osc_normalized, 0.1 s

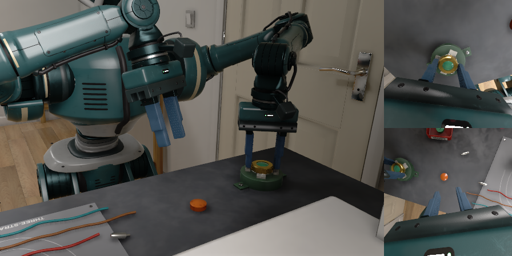R 421 -24 133, 28 15 -95, 48 -88 0, 38. L 437 185 45, 1 0 -100, -59 -81 -1, 47. Base. Camera 910 -293 336, -80 51 -32, 53 85 3

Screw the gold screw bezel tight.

[0.000, 0.000, 0.000, 0.000, 0.000, 0.000, 0.30, 0.000, 0.000, 0.000, 0.000, 0.000, 0.000, -0.08, 0.000, 0.000, 0.000]
